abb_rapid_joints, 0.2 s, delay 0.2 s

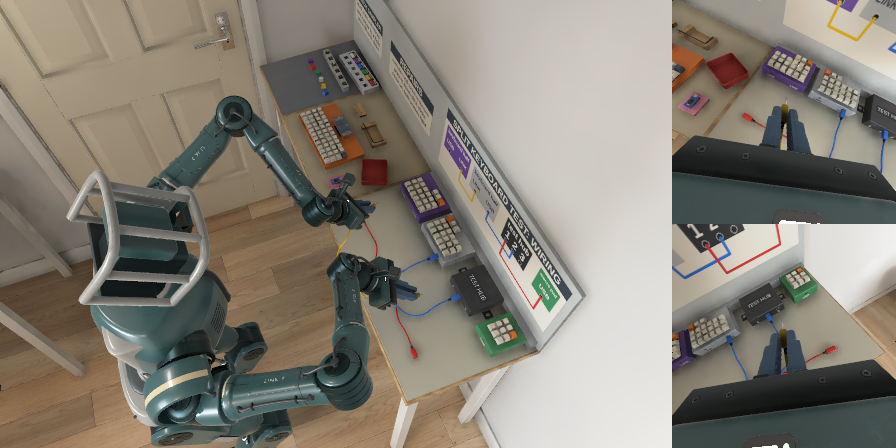R joints 112 22 -119 104 55 -78 -70, 573 -122 165, 72 -26 -64, -34 -94 0, 9. L joints 113 28 -122 107 51 -72 -73, 577 155 154, 73 23 -64, 29 -96 -1, 10. Torso joints 387. Base. Camera 235 -611 1406, 16 51 -85, 93 -36 -3
T_ROB_R: MoveAbsJ [112.4,21.8,-118.8,104.0,55.1,-77.6,-69.8], vmax, fine, tool0;
T_ROB_R: g_MoveTo 9.5;
T_ROB_L: MoveAbsJ [112.7,28.2,-121.9,107.2,51.0,-72.5,-72.8], vmax, fine, tool0;
T_ROB_L: g_MoveTo 9.5;
Set_torso [386.6];
Set_base [0.0,0.0,0.0];

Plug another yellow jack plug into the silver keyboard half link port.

T_ROB_R: MoveAbsJ [110.3,19.1,-116.3,92.2,55.1,-62.4,-86.9], vmax, fine, tool0;
T_ROB_R: g_MoveTo 0.0;
T_ROB_L: MoveAbsJ [111.2,28.8,-120.8,96.0,51.9,-54.3,-91.5], vmax, fine, tool0;
T_ROB_L: g_MoveTo 0.3;
